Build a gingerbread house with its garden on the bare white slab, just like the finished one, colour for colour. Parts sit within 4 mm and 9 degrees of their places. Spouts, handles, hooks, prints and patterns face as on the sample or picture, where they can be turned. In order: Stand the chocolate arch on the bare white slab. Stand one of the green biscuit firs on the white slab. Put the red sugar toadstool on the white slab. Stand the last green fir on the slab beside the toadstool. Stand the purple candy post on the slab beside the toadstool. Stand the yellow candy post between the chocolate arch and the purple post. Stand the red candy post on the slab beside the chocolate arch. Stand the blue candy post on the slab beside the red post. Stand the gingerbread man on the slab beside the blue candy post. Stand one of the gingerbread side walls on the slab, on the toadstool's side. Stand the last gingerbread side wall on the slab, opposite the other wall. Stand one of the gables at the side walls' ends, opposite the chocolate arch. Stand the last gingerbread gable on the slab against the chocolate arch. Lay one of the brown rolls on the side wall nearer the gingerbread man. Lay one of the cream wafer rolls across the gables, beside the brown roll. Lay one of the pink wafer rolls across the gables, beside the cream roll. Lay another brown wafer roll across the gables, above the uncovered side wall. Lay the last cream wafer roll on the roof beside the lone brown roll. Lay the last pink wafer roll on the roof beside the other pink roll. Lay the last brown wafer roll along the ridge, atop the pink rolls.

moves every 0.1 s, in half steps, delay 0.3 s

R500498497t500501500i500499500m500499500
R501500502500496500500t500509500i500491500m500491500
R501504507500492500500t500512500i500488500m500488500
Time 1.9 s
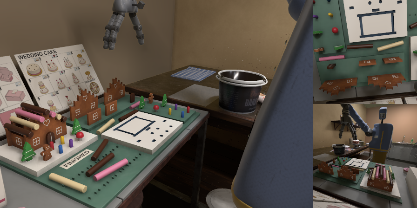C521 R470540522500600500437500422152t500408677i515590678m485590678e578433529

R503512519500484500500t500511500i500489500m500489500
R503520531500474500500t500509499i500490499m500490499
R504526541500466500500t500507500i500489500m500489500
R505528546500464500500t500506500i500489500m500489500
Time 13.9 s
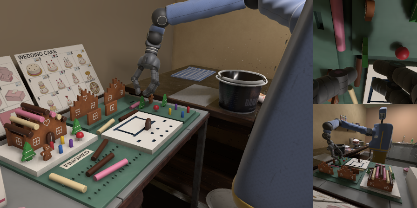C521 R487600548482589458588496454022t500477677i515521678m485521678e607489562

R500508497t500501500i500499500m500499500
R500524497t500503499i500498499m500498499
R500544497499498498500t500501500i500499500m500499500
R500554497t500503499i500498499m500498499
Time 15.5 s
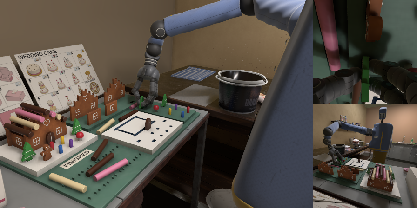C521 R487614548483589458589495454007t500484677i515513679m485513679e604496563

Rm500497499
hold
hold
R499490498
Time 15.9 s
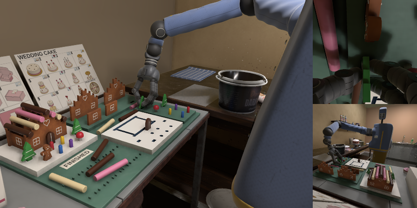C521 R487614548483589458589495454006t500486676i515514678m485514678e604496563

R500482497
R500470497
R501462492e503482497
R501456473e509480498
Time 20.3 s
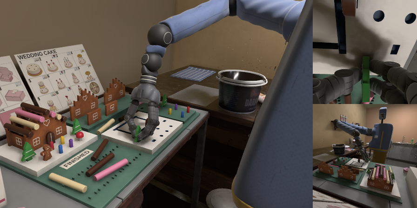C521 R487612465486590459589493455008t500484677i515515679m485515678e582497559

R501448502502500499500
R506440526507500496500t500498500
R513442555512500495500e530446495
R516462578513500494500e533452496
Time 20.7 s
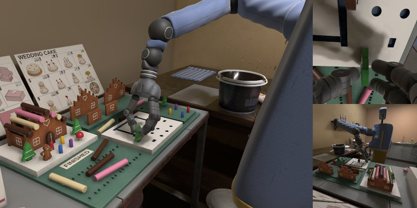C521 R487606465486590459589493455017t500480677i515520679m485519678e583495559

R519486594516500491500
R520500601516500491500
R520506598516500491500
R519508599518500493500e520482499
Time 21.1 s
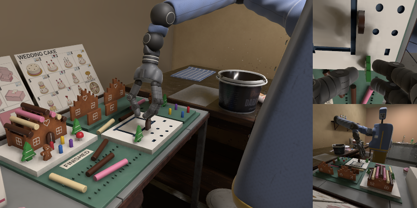C521 R490597479489594467588494454018t500479677i515520679m485520678e589484558

R519508599518500493500e517482499
R522508600518500493500e514486498
R522510600519500492500t500496500i500503500m500504500e510488499
R522512600519500492500t500491500i500508500m500508500e504494499
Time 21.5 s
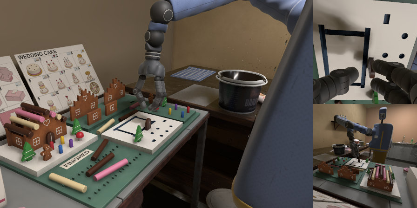C521 R495598505495598479588494453018t500479677i515520679m485520678e596479558

R519512597518500493500t500492500e504494499
R518518589518500493500e500498500
R517524575516500494500e494502500
R510528546512500495500
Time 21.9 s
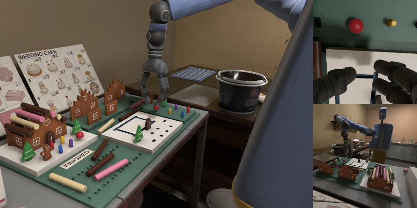C521 R500601524500599489588495452028t500474677i515524679m485525678e598478558

R504524517
R501514502
hold
hold
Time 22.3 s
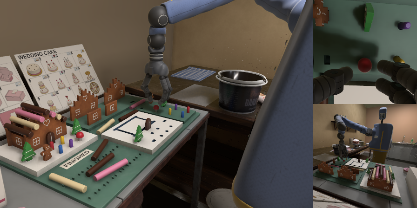C521 R503606538504600497588495452035t500471677i515528679m485528678e598477558

hold
R499510496502502499500t500502499i500498499m500498499
R499522496t500505499i500495499m500496499
R500526497t500501500i500498500m500499500
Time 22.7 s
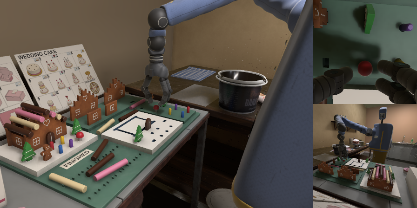C521 R503608538504600498588496452035t500471677i515528679m485528678e598478558

R502524499t500503499i500497499m500497499
R502516499t500503500i500495500m500496500
hold
R500498497t500503501m500497501
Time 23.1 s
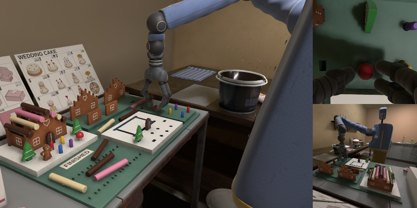C521 R503612538504600498587495451029t500473676i515525678m485526678e596481559

Rt500503501i500496501m500496501
Rt500504500i500495500m500496500
Rt500505500i500495500m500495500
R500496497t500499500i500499500m500494500
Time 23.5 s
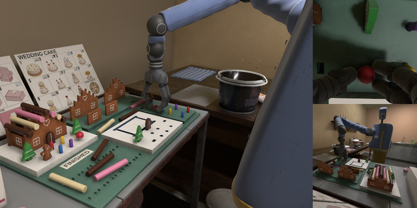C521 R503614538504600498587495451022t500477676i515520678m485522678e595482559

R500490497t500501499i500498499m500499499
R500482497t500504498i500496498m500498498
R500472497t500509497i500494498m500497498
R502462493t500507498i500495499m500497499
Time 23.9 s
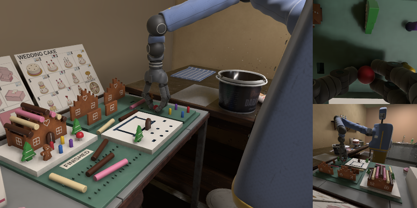C521 R503614538504600498587495451018t500478677i515518679m485518679e595482559

R511462467e506480495
R522468437i500495498m500496499e510482497
R531476413i500494498e509488498
R538484400t500506498e504494499
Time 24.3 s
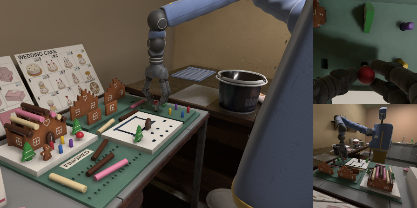C521 R503608537504600498587496451016t500479676i515518679m485518678e597480559

R538490394t500507498i500493498m500495499e500496500
R538494394m500495498e490498498
R535500402497498500500e487500498
R530508414
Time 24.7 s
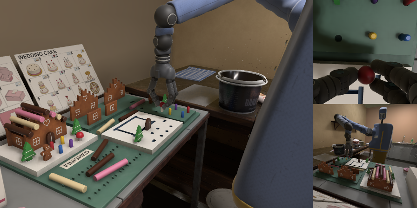C521 R510604518504600499587496451016t500479676i515518678m485518678e598476558

R520516443t500508497
R508522475
R502516493
hold
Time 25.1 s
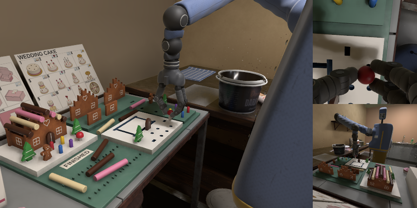C521 R517605499503600499588496452016t500479676i515517678m485518678e595475557

hold
hold
R499502496505500496500
R496506495510500494500
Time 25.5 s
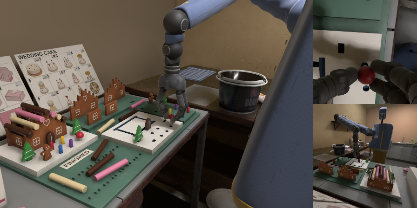C521 R517608498504600498588496452016t500479676i515518678m485518678e593477557

R496508495
R500508497503500497500
R504510499
R502512499
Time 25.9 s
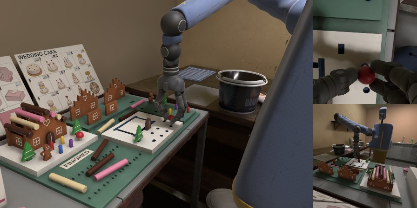C521 R517609497506600502587495452016t500479676i515518679m485518678e587476556

R500510497
R499506496
R500502497
hold
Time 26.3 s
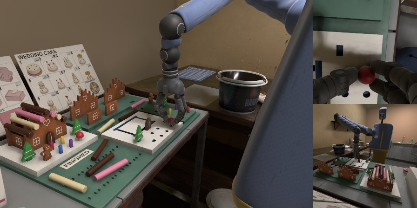C521 R517612497507600502587495452016t500479676i515518679m485518678e586478556

hold
hold
R500496497t500504499i500496499m500498500
Rt500499500i500499500m500499500
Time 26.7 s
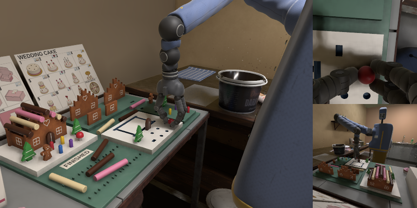C521 R517613497507600502587495452016t500479676i515518679m485518678e585479556

R500494497t500498500i500502500m500502500
R500492497t500497500i500503500m500503500
R500486497t500497500i500504500m500504500
R500478500t500496500i500507500m500505500
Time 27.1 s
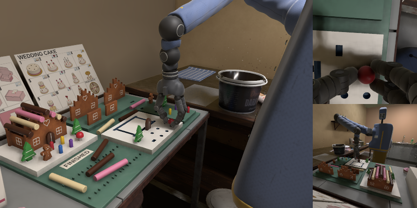C521 R517613497507600502587495452017t500478677i515518679m485518678e585479556

R500468513495500504500m500504500e545486507
R499460533490500506500t500502500i500500499m500499500e578494515
R498458562484500509500m500498500e612510523
R496464588481500511500e626526524
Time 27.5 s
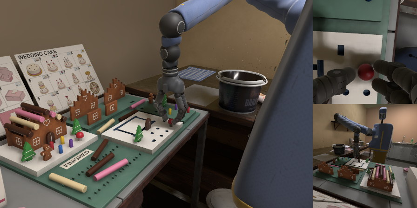C521 R517609498507600502587495452026t500474677i515523679m485523678e587477556

R495474602479500512500i500498500e619534520
R493478606479500512500e607534514
R493480606479500512500e589530509
R496482606479500512500e573530506
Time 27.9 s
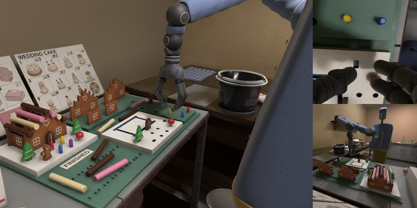C521 R516602513499599489588495452023t500477677i515523678m485522678e608478560

R496484606479500512500e556528505
R496486603479500512500e538528505
R495494596482500513500e520526504
R495502583483502511500e507524505
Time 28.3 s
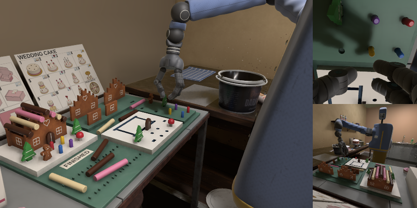C521 R515598537490596472588495453022t500477677i515522678m485521678e627484561

R497512549491502508500e500516503
R500518516497500503500e495516504
R500512500e495514504
R500502497e498504501
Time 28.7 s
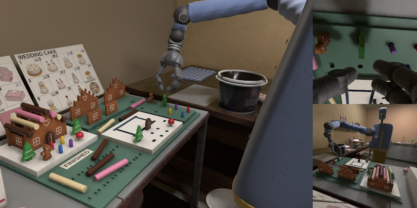C521 R514599557482589458588496453022t500477677i515522678m485521678e632489562

hold
hold
R500508497t500503500i500497500m500497500
R500522497t500503499i500498499m500498499
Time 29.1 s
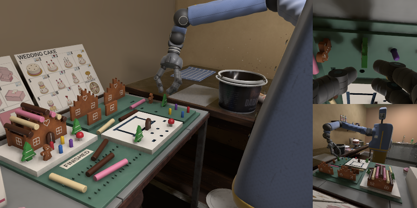C521 R514600558482589458589496454022t500477677i515522678m485521678e632491563

R500542497502500499500t500502500i500498500m500498500
R497552497t500502500i500498500m500499500
R499544496t500500501i500499501
R500530497t500502500i500498500m500499500
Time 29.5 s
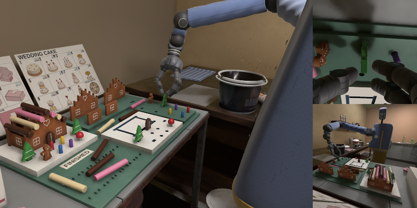C521 R514606558483589458589496454018t500479676i515519678m485519677e631493563

R500514497t500503500i500497500m500498500
R500504497t500505500i500494500m500496501e497514503
Rt500505500m500496500
R500498497t500505500i500495500m500495500
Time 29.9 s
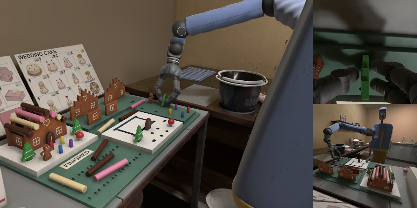C521 R514614558483589458589496454016t500480677i515518678m485519678e629496564

Rt500502500i500494500m500494500
Ri500498499m500499499
R500496497t500503498i500497498m500498499
R500492497t500504498i500498498m500499499
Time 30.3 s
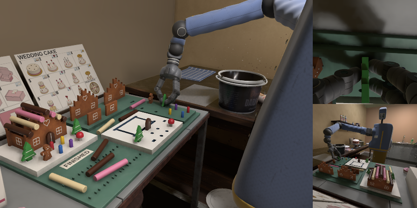C521 R514614558483589458589496454007t500485677i515513679m485515678e629497564

R500482497
R500470497
R501462492
R500462469
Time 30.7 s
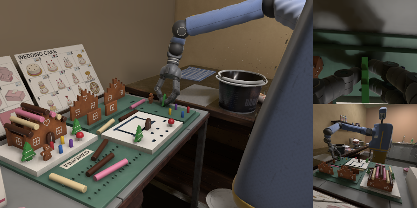C521 R514613558483589459589496454006t500485677i515513678m485515678e630497564

R499470443
R498478420
R498484408e510502499
R498488399e504502499
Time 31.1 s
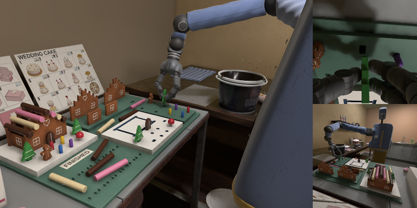C521 R514606553482589459588496454006t500485677i515513678m485515678e632495563

R497490400498500501500e506504500
R495492399e501508502
R497496400e497506503
R497504410
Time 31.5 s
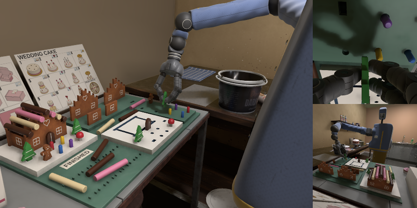C521 R513604534483590459588496454006t500485677i515513678m485515678e634495563

R498510426498500501500
R501516455
R500518482
R499512496
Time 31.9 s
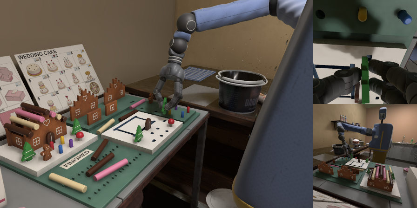C521 R512604514482589459588497453006t500485677i515513678m485515678e632495563

hold
hold
hold
R502498499500504500500
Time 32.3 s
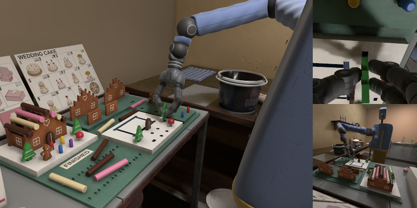C521 R512608510482589458588497453006t500485677i515513678m485515678e631498564

R502500499500508497500
R502500499500508497500
R502500499500508497500
R502500499
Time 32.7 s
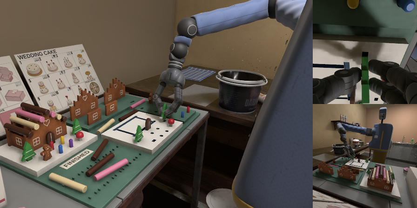C521 R512608510481589459587496452006t500485677i515513678m485515678e632498564

R500502497
R500502497
R500502497
R500504497
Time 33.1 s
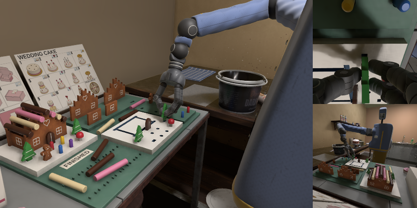C521 R512609510481589460585495448006t500485677i515513678m485515678e632499564

R500508497
R500510497
R500510497
R500508497
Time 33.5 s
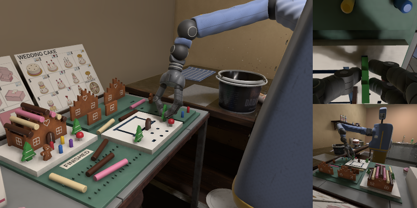C521 R512610510481589460585495448006t500485677i515513678m485515678e632499564

R500504497
hold
hold
hold
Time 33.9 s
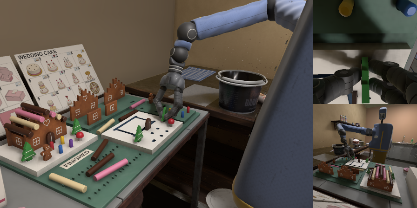C521 R512613510481589459585495448006t500485677i515513678m485515678e631501564

Rt500501500i500499500
Rt500501500i500499500m500499500
R500494497t500498500i500502500m500502500
R500492497t500497500i500503500m500503500e499494498
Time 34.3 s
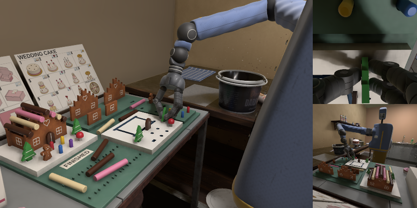C521 R512613510481589460585495448006t500485677i515513678m485515678e631501564

R500486497t500496500i500504500m500505500
R500478497t500496500i500505500
R502462499m500502500
R501448502502500499500
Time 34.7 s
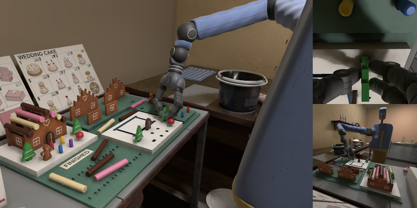C521 R512611510481589460585495448012t500482677i515516678m485517678e631499564

R510440521510498494500
R518446545519496489500t500498500i500503500m500502500e494450492
R524470569527496485500e486452493
R531496583530496483500t500498500i500502500e479462494
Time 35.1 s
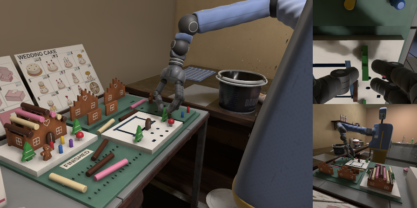C521 R513603511481590461585495448017t500479677i515519678m485520678e633497564

R537514590530494483500e475472495
R534522586530494483500e472480498
R532528578528496484500e467488499
R525532563525496486500e469494500
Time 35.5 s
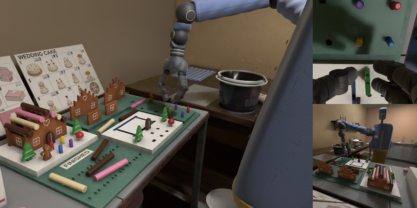C521 R519599528492597478586496449021t500477677i515522678m485521678e631488562

R515530537518498490500
R506524513
R503514500
hold
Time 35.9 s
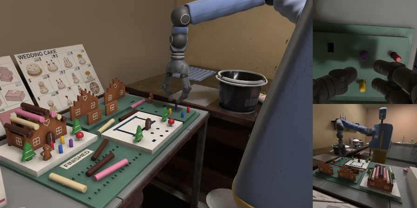C521 R525606544502600495587496452022t500477677i515522678m485521678e625484562

hold
R500498497
R500500497502500499500t500501500i500499500m500499500
R500508497t500504499i500497499m500497499
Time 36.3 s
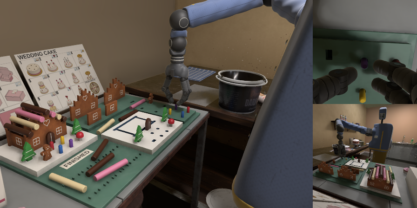C521 R526609545503600497587496451022t500477677i515522678m485521678e623485562

R500518497503500497500t500503500i500497500m500497500
R500522497t500503499i500497499m500497499
R499520498t500503500i500497500m500497500
R500512497t500505500i500495500m500495500
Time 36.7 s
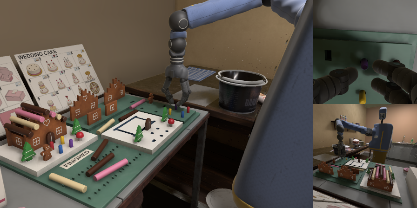C521 R526610545504600498587495451019t500479677i515520678m485520678e622486562

R500504497
Rt500504500i500496500m500495500
Rt500505500i500495500m500495500
Rt500499500i500499500m500495500
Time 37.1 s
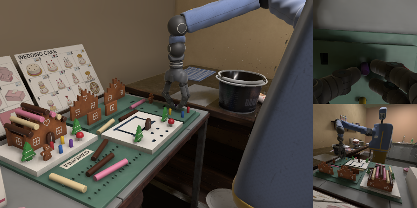C521 R526615545505600499587495451010t500483676i515516678m485516678e620488563

Rt500499500m500495500
Rt500502499i500498499m500500499
R500490497t500506498i500496499m500499499
R500482497t500509497i500494498m500497498
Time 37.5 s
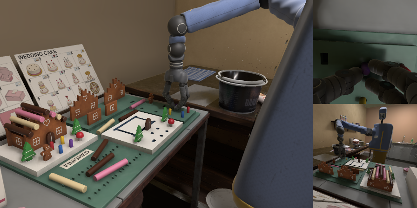C521 R526615545505600499587495451005t500485677i515514679m485511678e620488563

R500472497t500509497i500493498
R500462494t500507497i500492497m500496498e507482496
R496454477t500506498i500491497m500498499e500476494
R491448455e492476494
